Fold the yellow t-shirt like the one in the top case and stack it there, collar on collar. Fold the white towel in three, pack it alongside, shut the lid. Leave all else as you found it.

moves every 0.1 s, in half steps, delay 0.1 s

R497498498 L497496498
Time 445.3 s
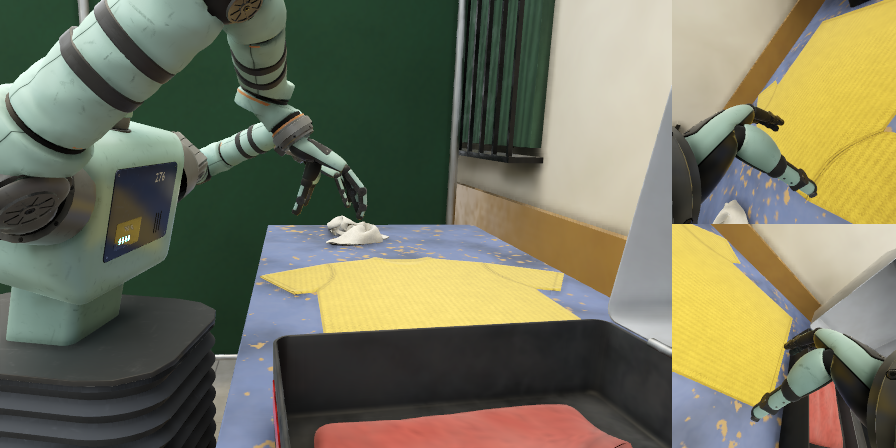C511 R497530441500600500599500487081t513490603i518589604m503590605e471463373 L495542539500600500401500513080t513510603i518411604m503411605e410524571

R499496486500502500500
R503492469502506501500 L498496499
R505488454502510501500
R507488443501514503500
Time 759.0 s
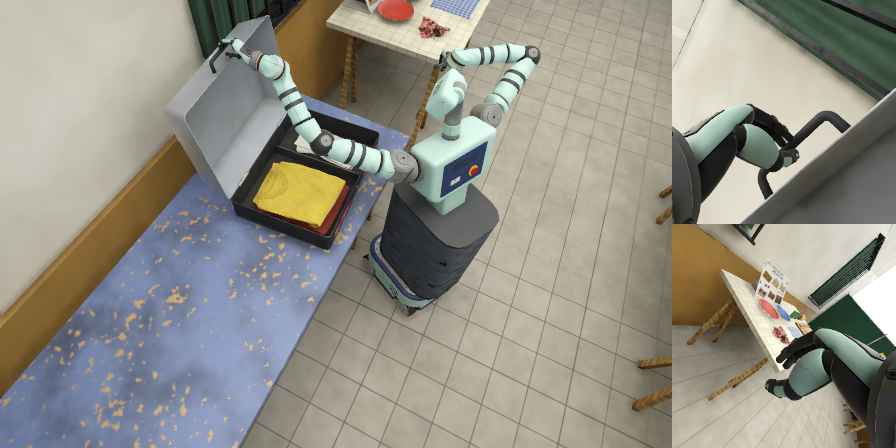C560 R629819648500597525500475597026t513520604i518558605m504559605e704779615 L410743564420549533546587482013t513471603i518446605m503444605e495785499

hold
L498502498t500499500i500503500
Lm500503500
Li500503499
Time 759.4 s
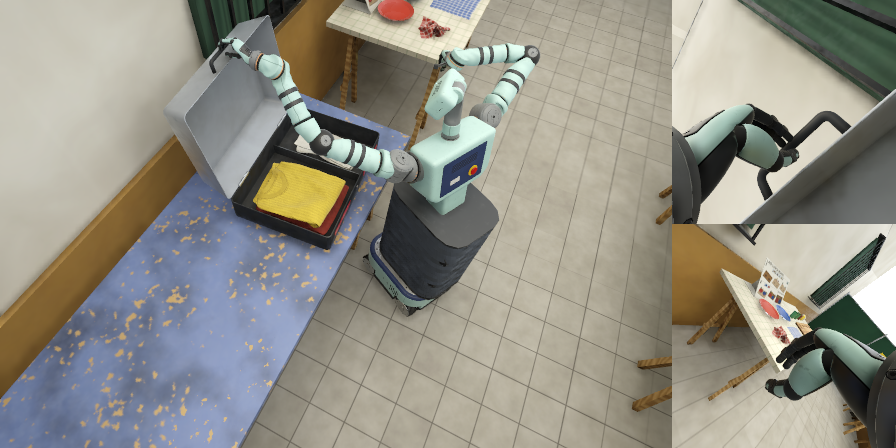C560 R629820649500597525500475597026t513520604i518558605m504559605e704779615 L410743564420550533546587481012t513470603i518447605m503444605e495784498

hold
L498504500
L496502502498500500500t500503501i500501500m500502499
L496500502t499506501i500498500m501500499
L496500502498500498500t499508501i500496501m500498500
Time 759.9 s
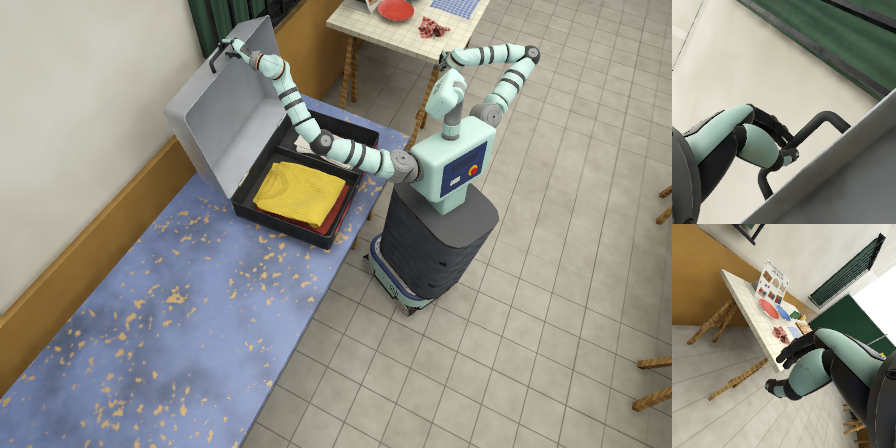C560 R629819648500597525500475597026t513520604i518558605m504559605e704779615 L410743564420550533546587481012t513471603i518447605m503445605e495784499

L496502500
L496504500i500497501
L494504500
L492504500i500501500m501501500
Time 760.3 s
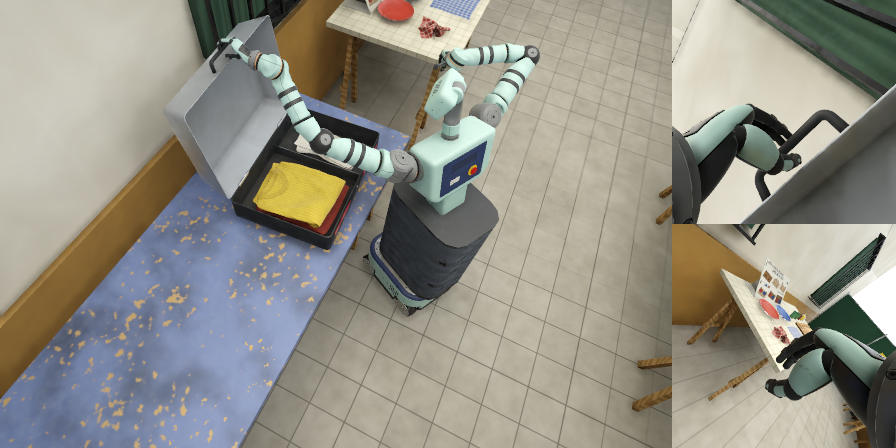C560 R629819649500597525500475597026t513520604i518558605m504559605e704779615 L409744565420550533547586480023t512478604i518441606m503442606e495784500

L492504502t500498500i500502499
L494502502t501493499i500507498m500503499
L494502502t502482495i499514496m500507498
L496500500t504472488i499520493m500510496
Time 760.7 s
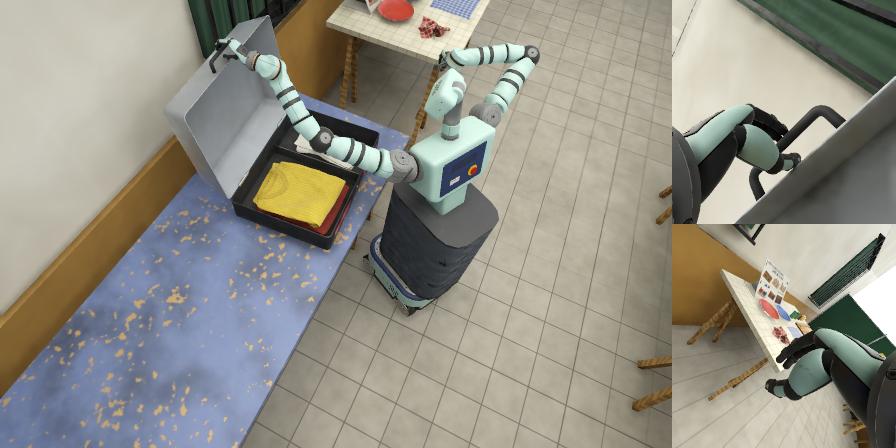C560 R628819649500597525500475597026t513520604i518558605m504559605e704779615 L407745565420551533547586480016t513474604i518445605m504444605e495784502

Lt503475487i499518492m500509496
Lt498515505i500495502m500497502
Lm500496503
Lt499510504i501496502
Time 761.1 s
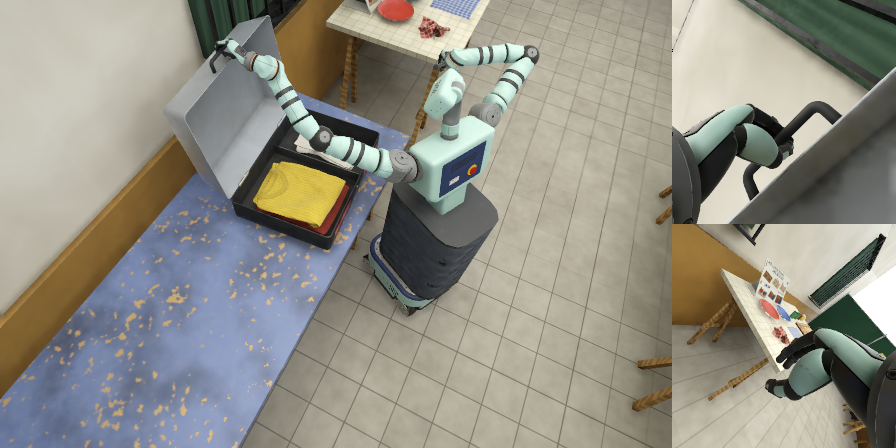C560 R628819649500597525500475597026t513520604i518558605m504559605e704779615 L405746566420551533547586480003t513465602i517449604m504449604e495784502

Lt502485494i500511496m500506498
Lt504470486i499520492m500510496
Lt503478490i499516494
L506496498t501489495i500512495m500504498
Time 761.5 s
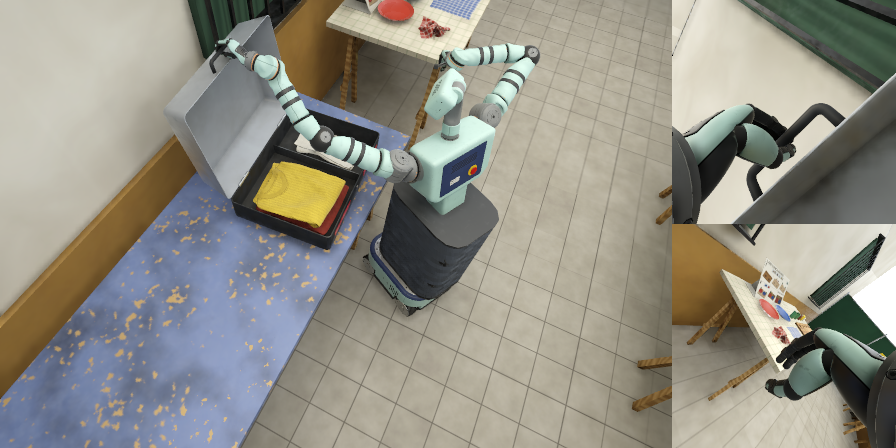C560 R628819649500597525500475597026t513520604i518558605m504559605e704779615 L405746566420551533547586480000t514460600i516452604m503454603e495784503

Lt501494498i501508497m500500501
Lt501496498m500499501
L512490496502500502500t502485492i499515494m500503499
L516486494t503479488i499518491m501506497
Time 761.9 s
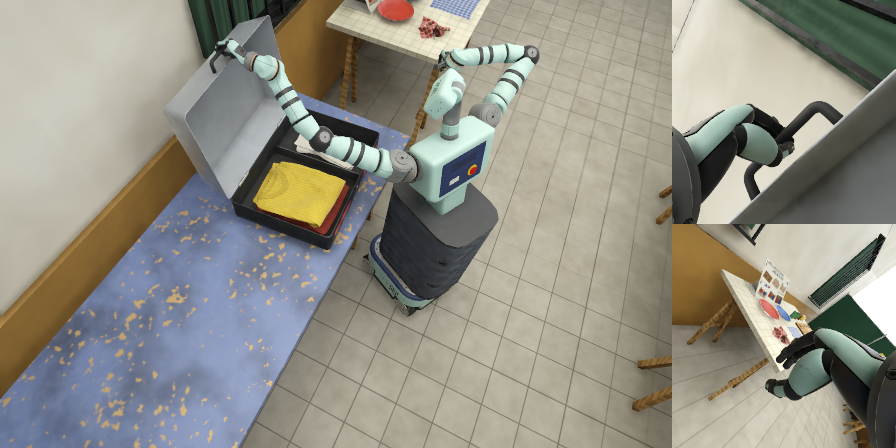C560 R628819648500597525500475597026t513520604i518558605m504559605e704779615 L406746566420551533547586481000t514460601i517452604m503454603e495784502

L516484494
Li501517492m500504498
Lt502481489i500515493m500503499
Lt502482491i499513495m500501500
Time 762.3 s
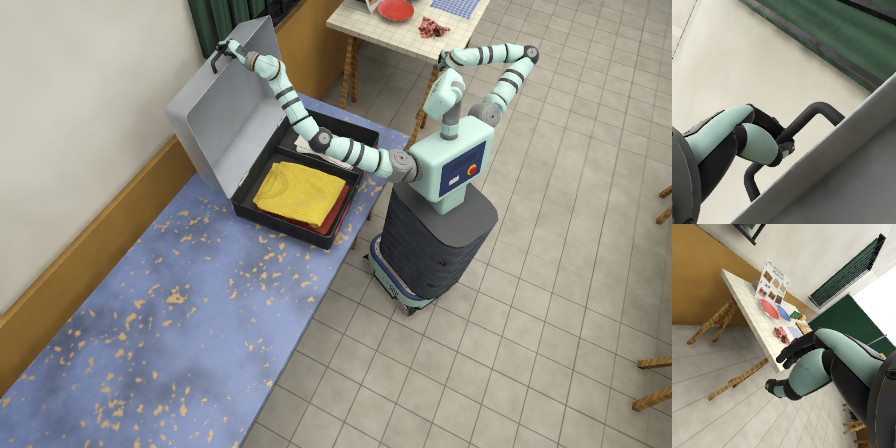C560 R628819649500597525500475597026t513520604i518558605m504559605e704779615 L406745565420550533546586481000t514461601i517454603m504457602e495784501

Lt502484492i501512495
Lt502486494i503510496m500502499
Lt501489495i502508497m500501499
Lt500492497i500505498m500499500
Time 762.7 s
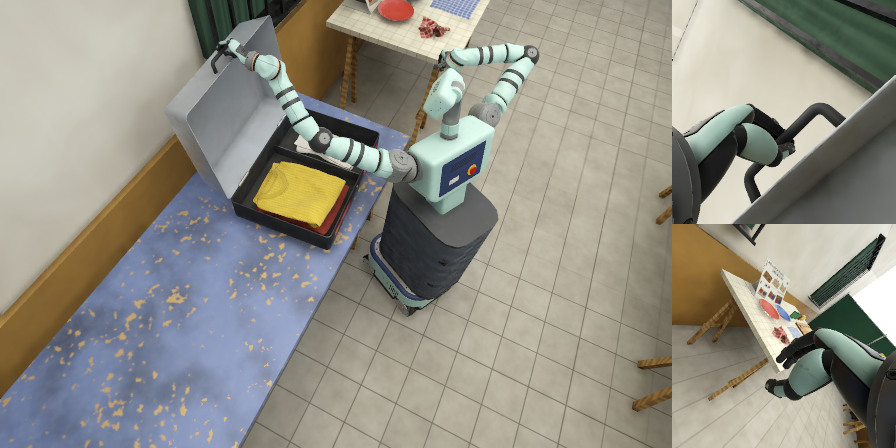C560 R628819648500597525500475597026t513520604i518558605m504559605e704779615 L406745565420550533546587481000t514462602i518454604m504456603e495784501

Lt500494498i500503499
L510494498t500497499i500502499
L510498498t500499500i500501500m500501500
L518498494i500501500
L526494490
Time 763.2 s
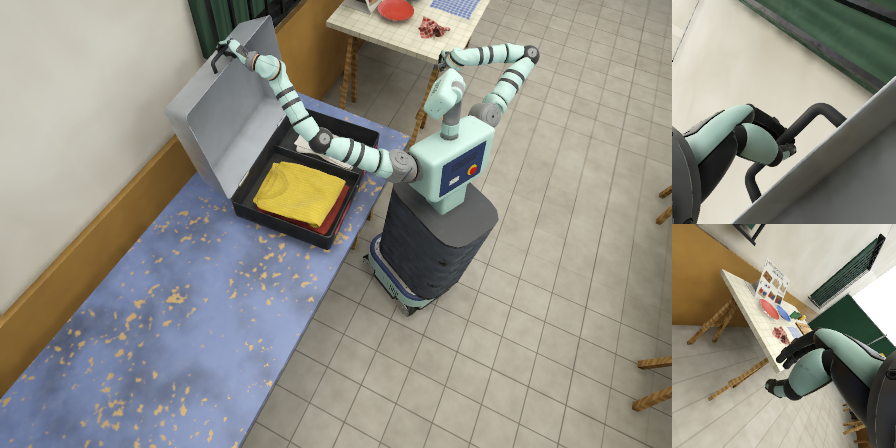C560 R628819648500597525500475597026t513520604i518558605m504559605e704779615 L407745565420550533546587481000t514463603i518452605m504454604e495785500

L532492488t500499499
L536492488500500502500
L540492486i499504498m500503498
L542492484i499505498
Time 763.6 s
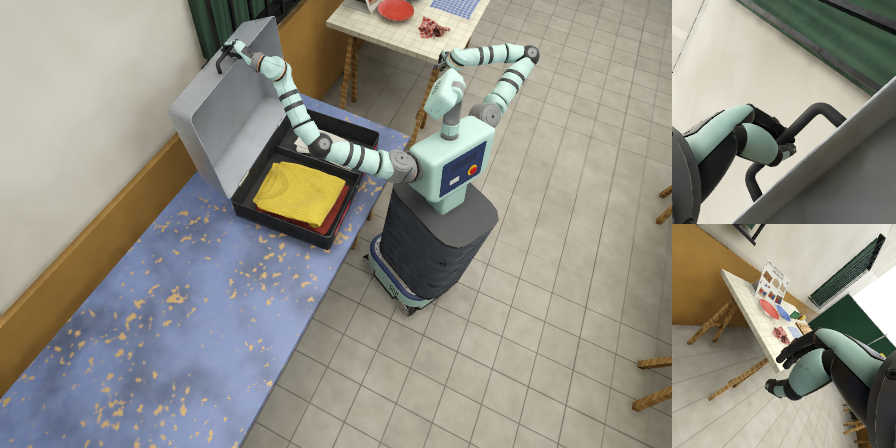C560 R628819648500597525500475597026t513520604i518558605m504559605e704779615 L413744562419549533545587481000t514463602i518451605m504454604e495786493

L544492482m500504498
L546492482500500502500t500504502i500501500m500498501
L546494482t500501501i500503500m500499501
L546494480t500494498i500506498m500501500
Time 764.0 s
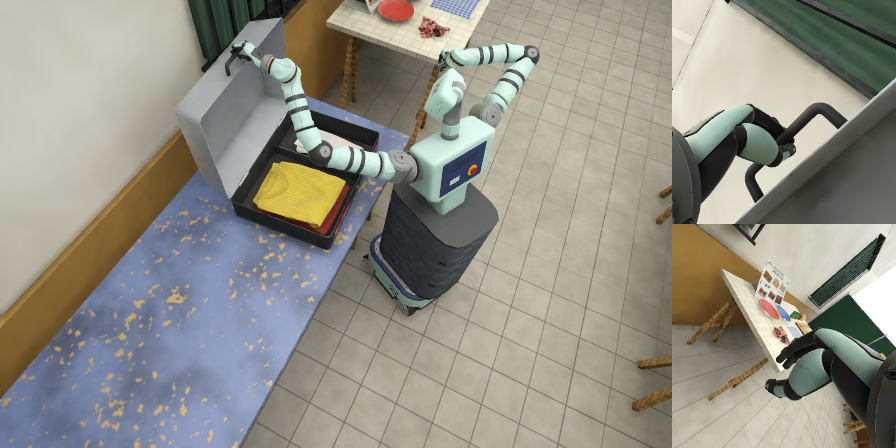C560 R628819648500597525500475597026t513520604i518558605m504559605e704779615 L422743559419548533545588482000t513465603i518450605m504453604e495787485

L546494482502502500500t499505501i500502500m500499501
L546496482i500502500
L544498482500500502500t499508503i500502500
L542498484t500503501i500505499m500499500
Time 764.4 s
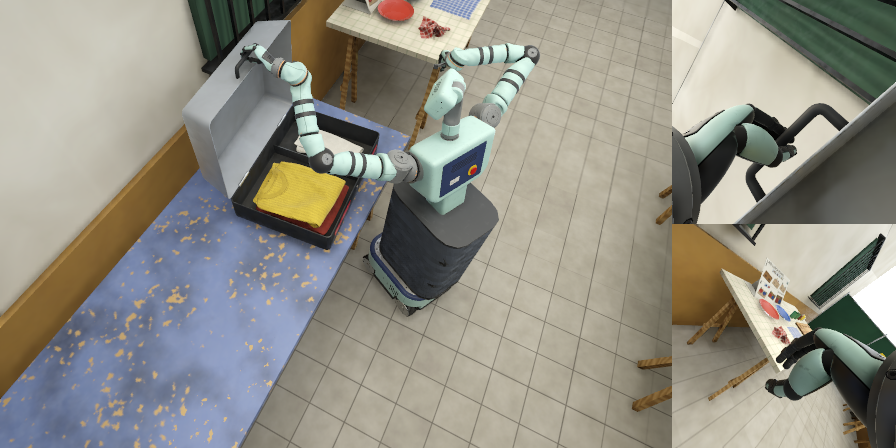C560 R628819648500597525500475597026t513520604i518558605m504559605e704779615 L431743555419547534544588482005t512468604i518448606m504451606e497787478

L538498484
L536498486i500506498m500500499
L532498488500500502500i499507498m500501499
L528500488i499507498
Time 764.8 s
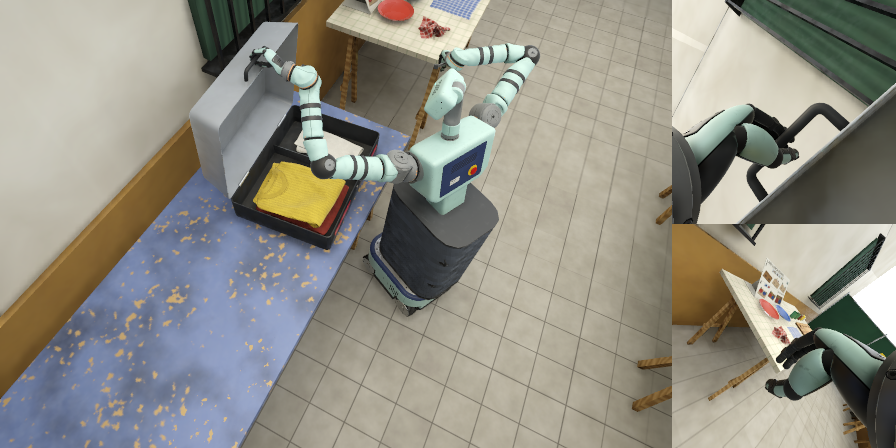C560 R628819648500597525500475597026t513520604i518558605m504559605e704779615 L439743552418547534543588482007t512470605i518449606m504451605e498787473

L520500492i499507498
Li500507498
L502498498i500507498
hold
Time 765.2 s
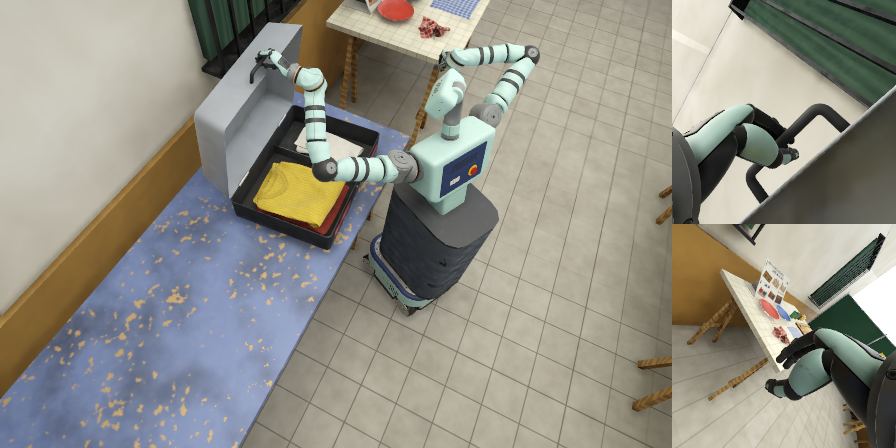C560 R629819648500597525500475597026t513520604i518558605m504559605e704779615 L442743551418546534543589482006t513470604i518451606m504451605e499787472

hold
L510500496
L520500492
L526502488i500507498
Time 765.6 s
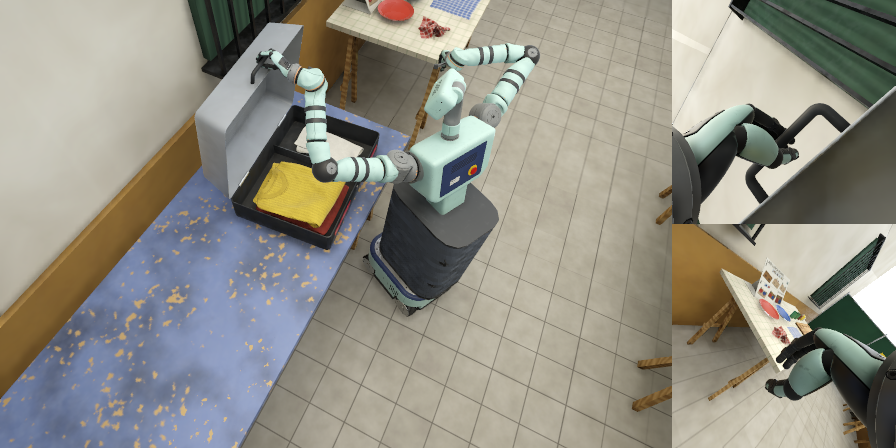C560 R628819648500597525500475597026t513520604i518558605m504559605e704779615 L444743550418546534543589482005t513470604i518451606m504451605e499787471

L530502486
L532504486500500502500
L534504486i499505498
L536506484
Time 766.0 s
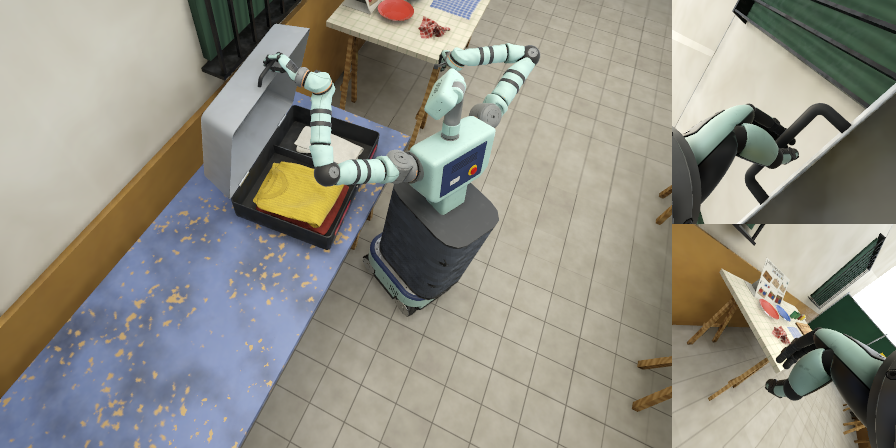C560 R629819648500597525500475597026t513520604i518558605m504559605e704779615 L451745547418545534542589483004t513470604i518454605m504451605e501787466

L538506482502500500500
L540508482502500502500i500502499
L540508482
L542510480i500501500
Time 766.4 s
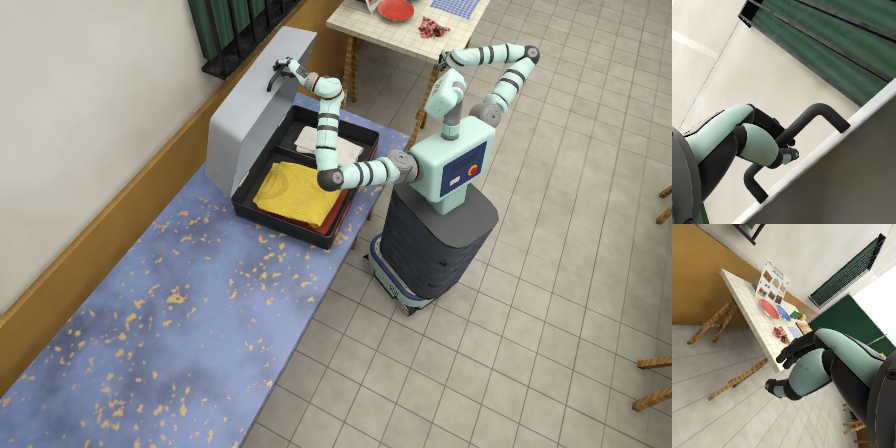C560 R629819648500597525500475597026t513520604i518558605m504559605e704779615 L459747544417544534541590484004t513470604i518455604m504451605e504787461

L542510480
L540510482500500502500i499500500
L540512482
L540512482
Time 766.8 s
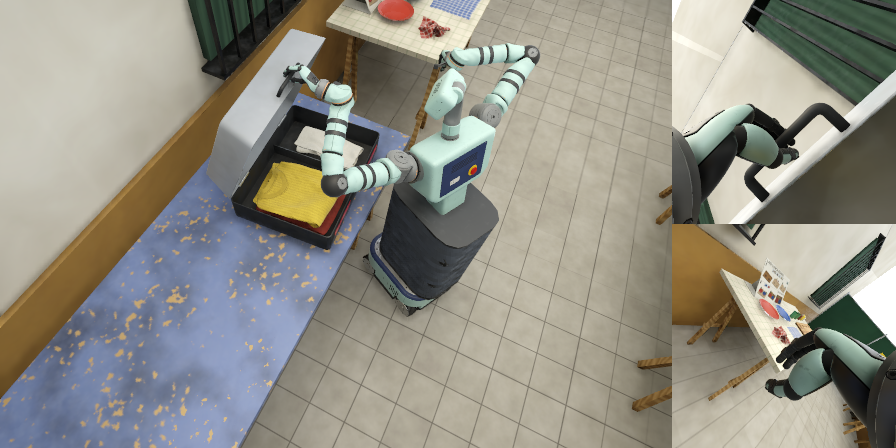C560 R629819649500597525500475597026t513520604i518558605m504559605e704779615 L468750540416543534540590484005t513470604i517453605m504451605e507788455

L538512484i501500500
L536512484i501500500e506506486
L534512484502500502500
L530512486
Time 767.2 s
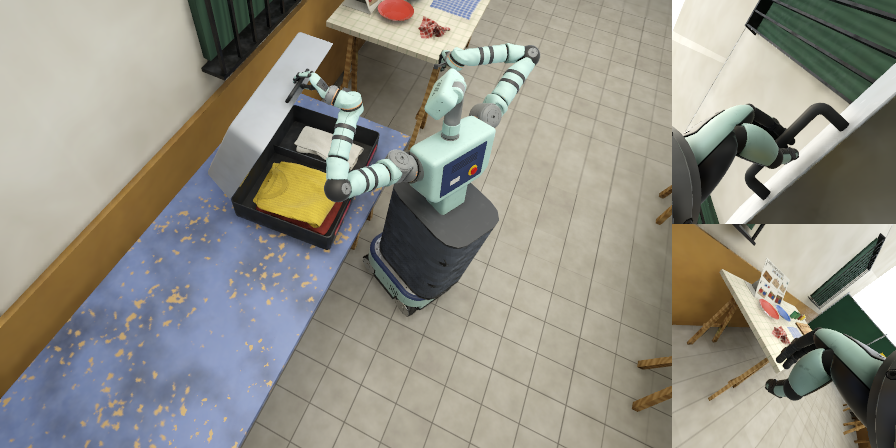C560 R629819648500597525500475597026t513520604i518558605m504559605e704779615 L476753537416542535539591484005t513470604i518453605m504451605e510789451

L528512488
L526510488i500500501
L524508490
L516504494
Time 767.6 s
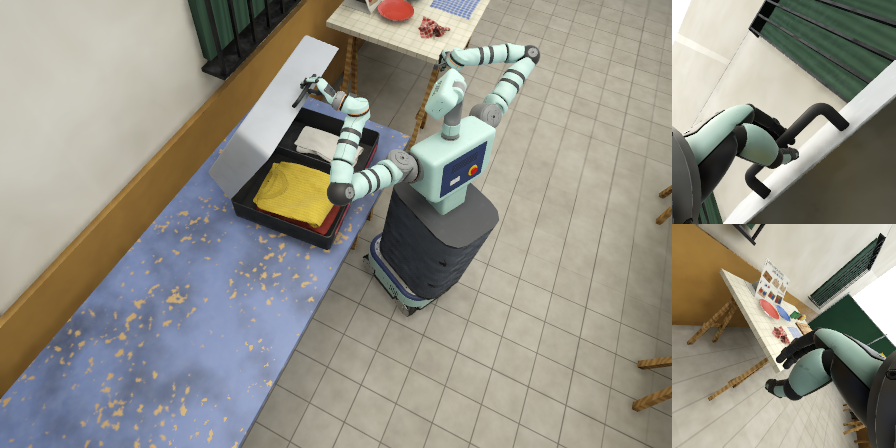C560 R629819648500597525500475597026t513520604i518558605m504559605e704779615 L481756535416542535539591484005t513470604i518452606m504451605e512789449

L506500496i500500499
hold
hold
hold
hold
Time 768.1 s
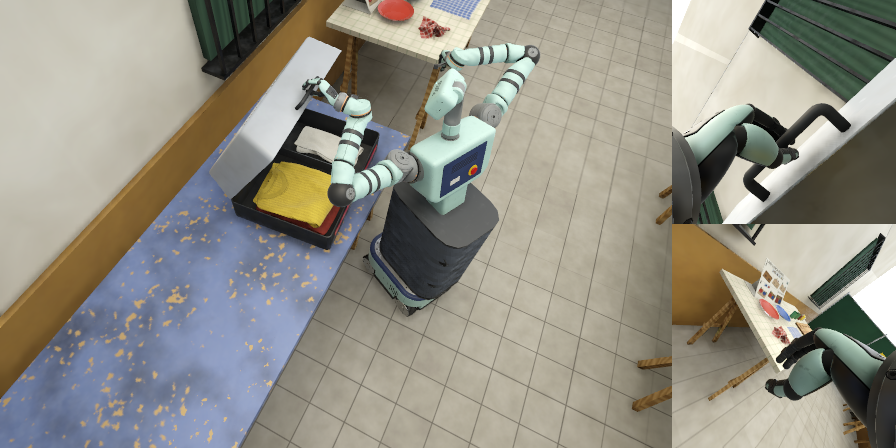C560 R629819649500597525500475597026t513520604i518558605m504559605e704779615 L482757534416542535539591484005t513470604i518452605m504451605e512789448

L500496500 B499499500
L498496500
L498496500 B498499500
L496498502 B497498500
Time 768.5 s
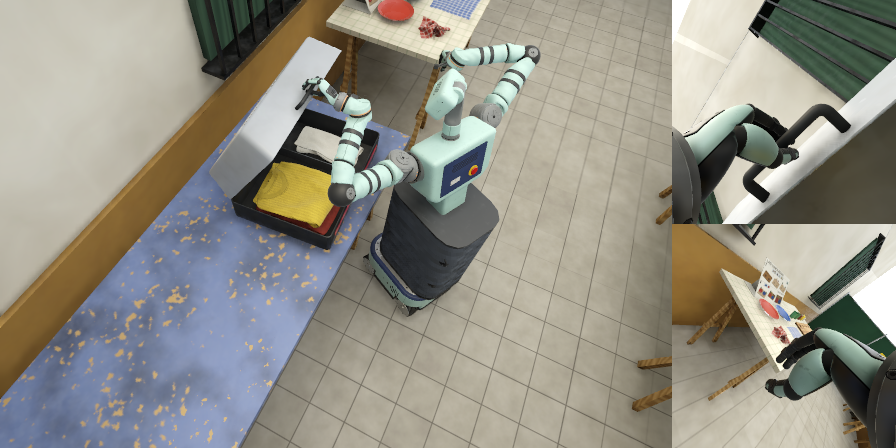C560 R629819648500597525500475597026t513520604i518558605m504559605e705779615 L481757535416542535539591484005t513470604i518452605m504451605e513789448

L494498500 B496498500
L494496502 B495498500
L492496502 B495497500
L490496504 B494496500
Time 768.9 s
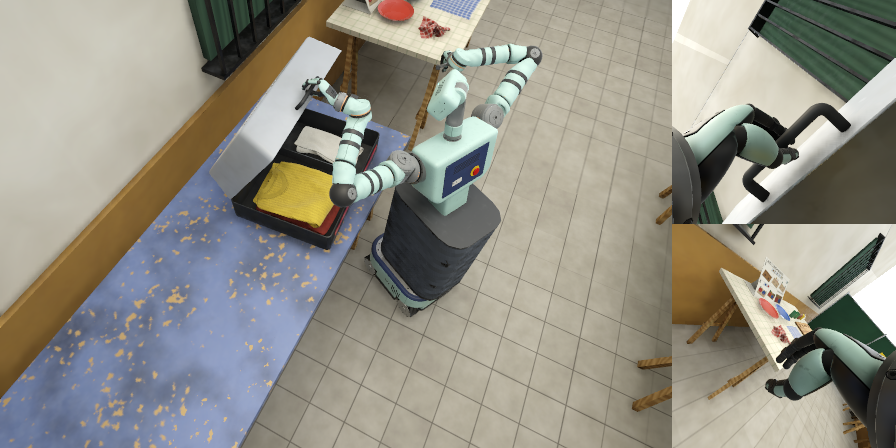C560 R631819647500597525500475597026t513520604i518558605m504559605e707779614 L481757534416542534539591484005t513470604i518452605m504451605e514789448

L490498506 B493496500
L490498506 B493496500
L486496504 B493496500
L484496506 B492495500
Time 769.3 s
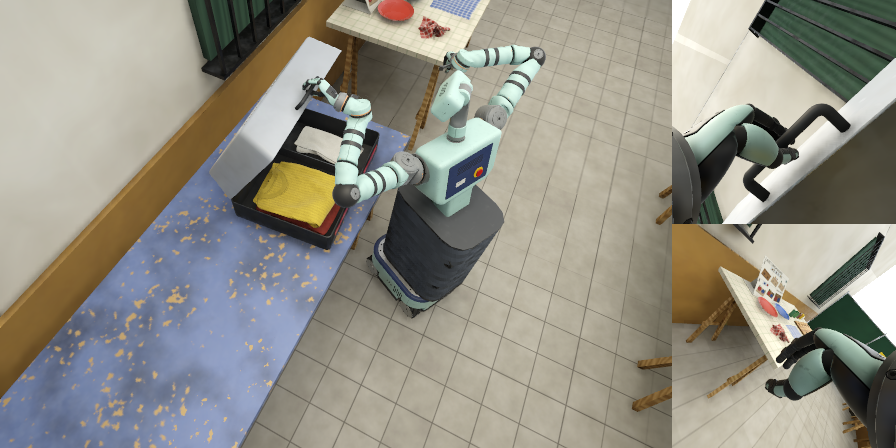C560 R635819646500597525500475597026t513520604i518558605m504559605e710779612 L481757535416542535539591484005t513470604i518452605m504451605e517789447

L484496506 B491495500
L484496508 B490494500
L482498508 B490494499
L482496508 B490494499
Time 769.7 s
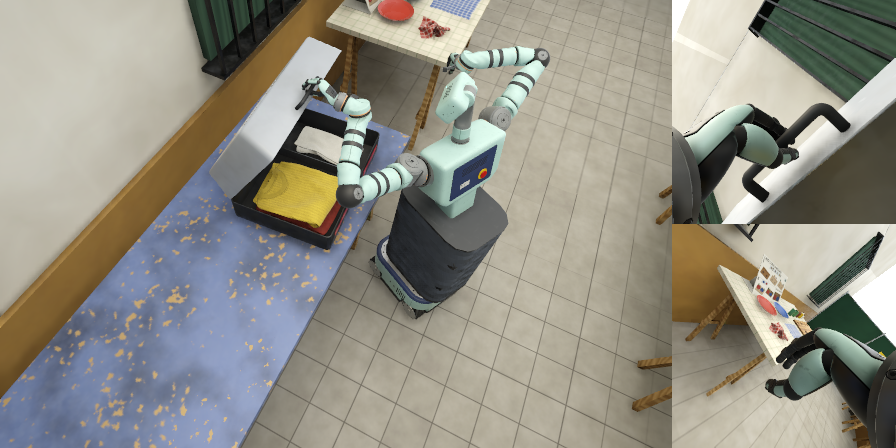C560 R639819644500597525500475597026t513520604i518558605m504559605e715779610 L481757535416542535539591484005t513470604i518452605m504451605e520788447

L480498508 B489494500
L478498510 B488493500
L478496508 B488493500
L478496508 B488493500
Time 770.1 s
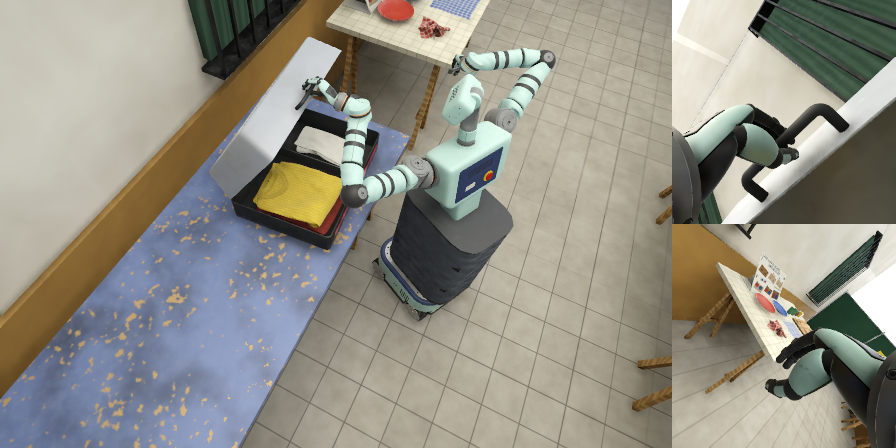C560 R644819641500597525500475597026t513520604i518558605m504559605e720779608 L481757535416542535539591484005t513470604i518452605m504451605e524788446

L476496510 B488492500
L474496512 B487492500
L476496512 B486492500
L476498510 B486492500
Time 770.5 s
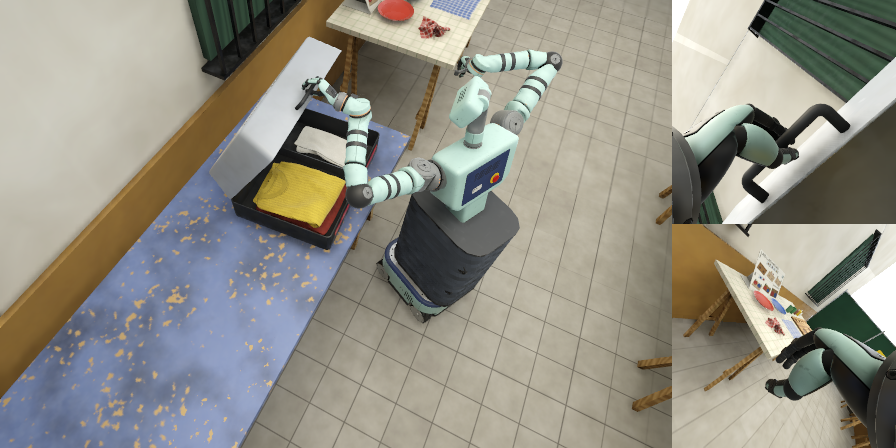C560 R651820639500597525500475597026t513520604i518558605m504559605e726779605 L481757535416542535539591484005t513470604i518452605m504451605e528788446

L474496510 B486492500
L472496512 B486492499
L472498512 B486492499
L474498514 B486491500
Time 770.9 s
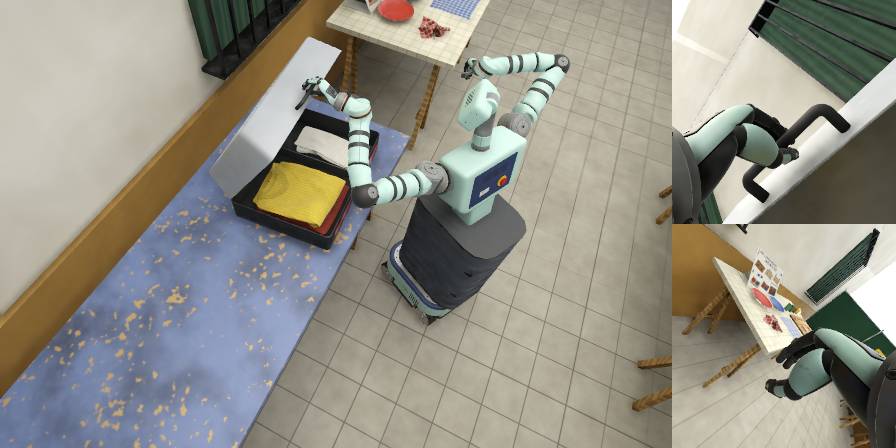C560 R657819635500597525500475597026t513520604i518558605m504559605e733779602 L481757535416542535539591484005t513470604i518452605m504451605e532788447

L474496512 B486491500
L474496512 B485492500
L472496512 B485492500
L472496510 B486491500
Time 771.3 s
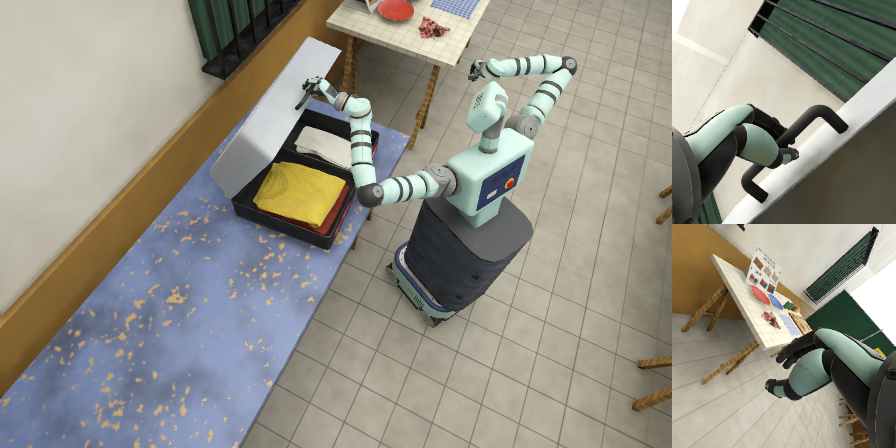C560 R664819632500597525500475597026t513520604i518558605m504559605e740779599 L482757535416542535539591484005t513470604i518452605m504451605e537788447

L472498512 B486491500
L472498516 B485491500
L472496512 B485491500
L474494510 B486492500
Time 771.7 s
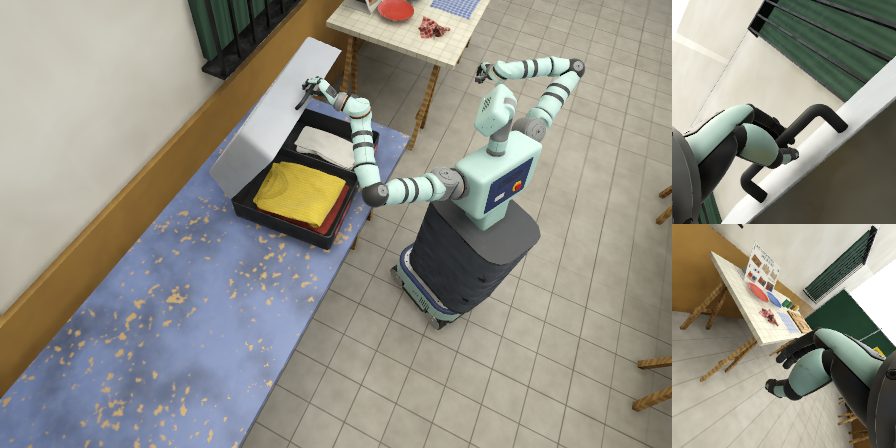C560 R671820629500597525500475597026t513520604i518558605m504559605e747779596 L481757535416542535539591484005t513470604i518452605m504451605e542789448

L474496510 B486492499
L472498512 B486492499
L474496512 B486492500
L476496512 B486492500
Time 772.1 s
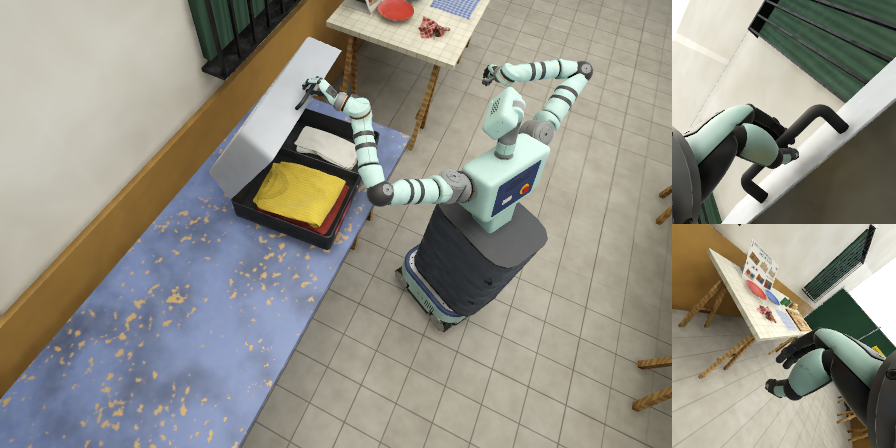C560 R678819626500597525500475597026t513520604i518558605m504559605e753779592 L481757535416542535539591484005t513470604i518452605m504451605e546790450

L476496510 B486492500
L476496510 B487492500
L476496510e496496520 B488492500
L478498512e496496520 B488493500
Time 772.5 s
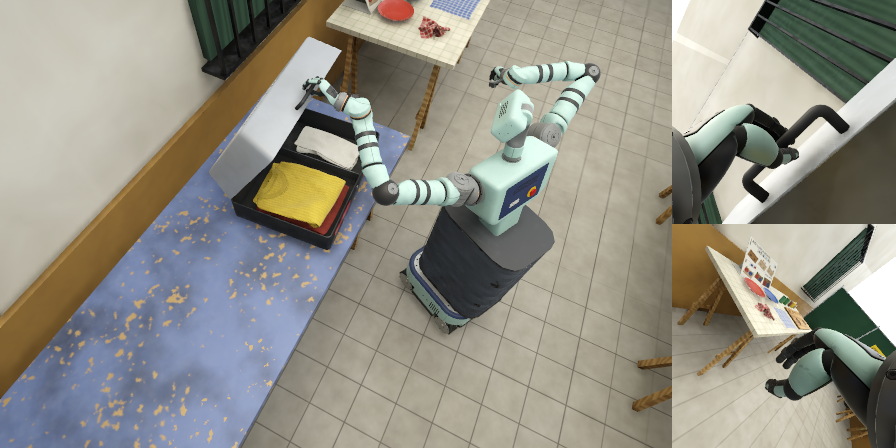C560 R684819623500597526500475597026t513520604i518558605m504559605e760779590 L482757535416542535539591484005t513470604i518452605m504451605e551790452

L478496510 B488493500
L478496506 B488493500
L482496506 B489494500
L482496508 B490494499
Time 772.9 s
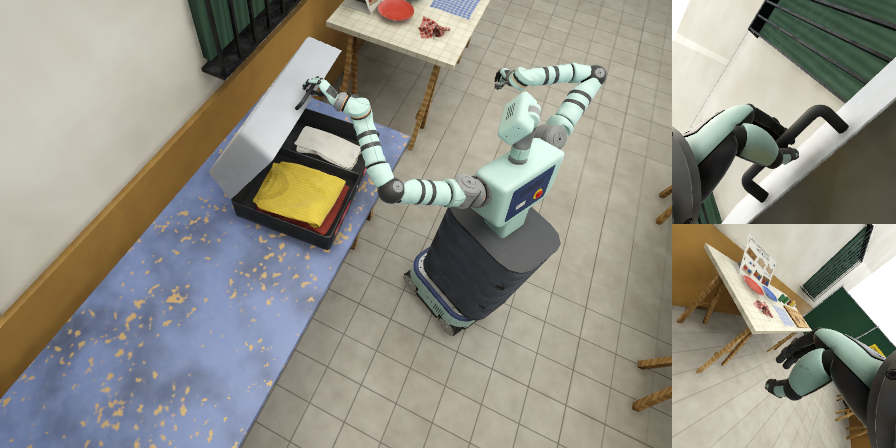C560 R690819621500597525500475597026t513520604i518558605m504559605e765779587 L482757535416542535539591484005t513470604i518452605m504451605e555790453

L480498510 B490494499
L482496510 B491494500
L486496506 B491495500
L488496506 B492495500
